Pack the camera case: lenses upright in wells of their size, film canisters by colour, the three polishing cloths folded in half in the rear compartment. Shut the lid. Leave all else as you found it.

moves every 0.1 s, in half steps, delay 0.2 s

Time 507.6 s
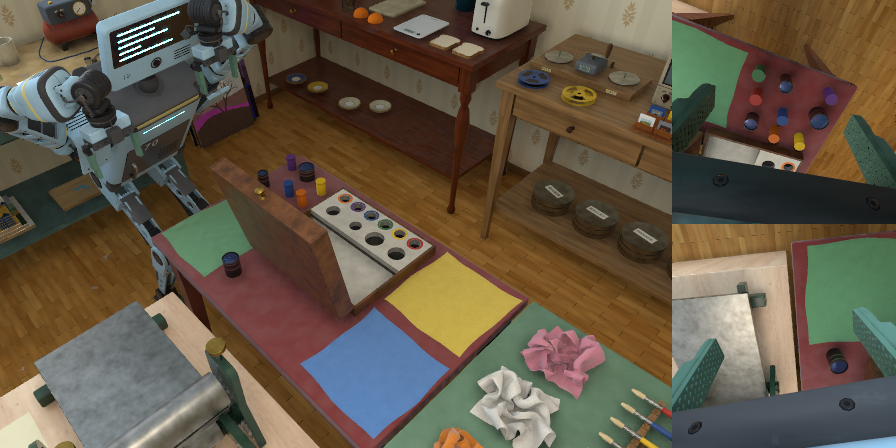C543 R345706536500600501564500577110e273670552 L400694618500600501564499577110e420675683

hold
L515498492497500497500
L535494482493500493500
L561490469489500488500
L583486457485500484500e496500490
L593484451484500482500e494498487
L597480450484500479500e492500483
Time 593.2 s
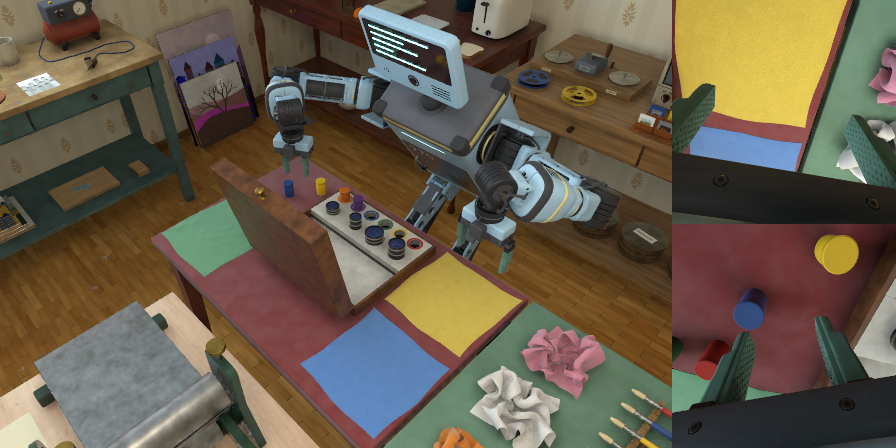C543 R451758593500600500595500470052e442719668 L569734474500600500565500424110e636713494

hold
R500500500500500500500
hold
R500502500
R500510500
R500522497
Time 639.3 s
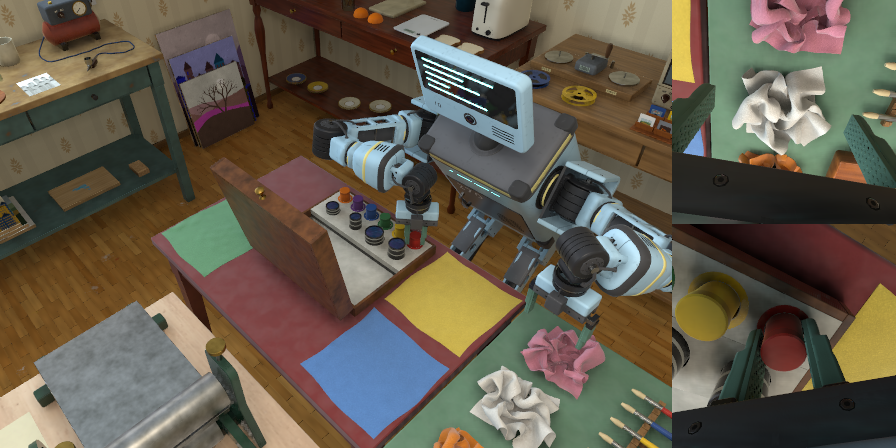C543 R539772526500600500599500487031e480717577 L597734422500600500564500423110e663713442

hold
hold
hold
R500484500 L495504507500508500493
R500466500 L492510515500516500500
R500448500 L489514524500524500500
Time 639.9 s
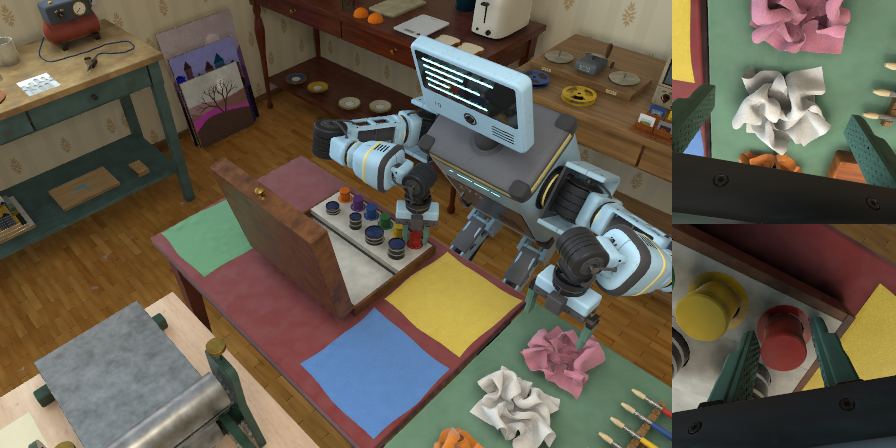C543 R539771526500600500599500487043e480717577 L597734422500600500563500422110e663713442

R500442497 L486516529500530500493
R502452490500496500500 L483518532500532500500
R502468485500490500500 L483520532500532500493
R502482482500484500500 L484520530500534500500
R504492480500480500500 L484518530500534500493
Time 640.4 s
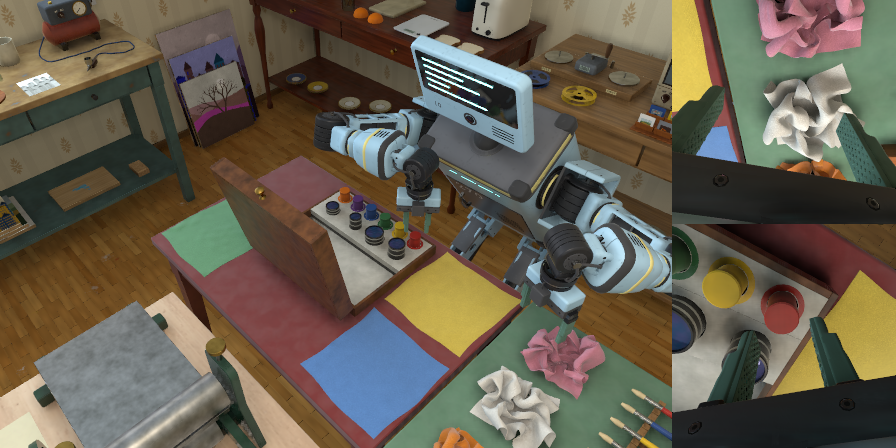C543 R539758525500600500599500490043e482711578 L593738430500600500541500409090e663715441

R502498479500476500500 L483518532500534500500
R501500477500476500500 L483518532500532500493
R503502476500478500500 L483518532500532500500e496500498
R504502475500478500500 L483518532500532500493e493498498
R504502475500476500500 L484518530500532500500e490498498
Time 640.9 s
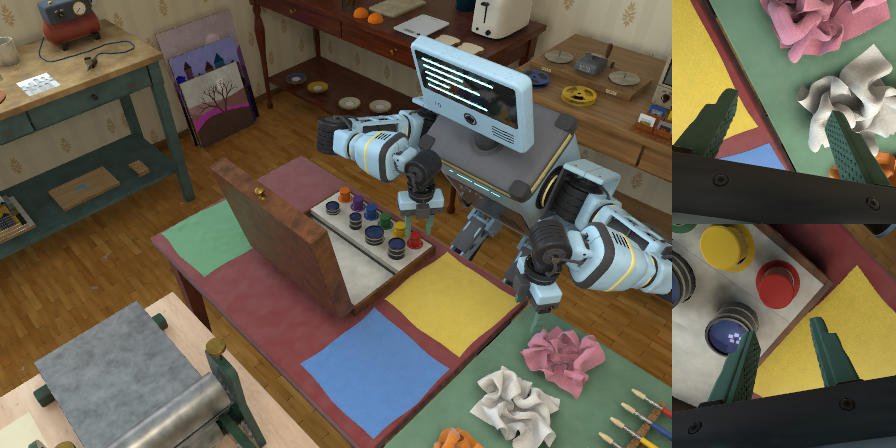C543 R540757519500600500600500510043e484711573 L588744438500600500511500401075e661716441

R501502475500476500500 L484520530500534500493
R503502476499478501500 L484518530500534500500
R504502475499478501500e509498486 L483518532500532500493
R504504475500476500500 L483518532500532500500
R501502475500476500500 L484518530500532500493
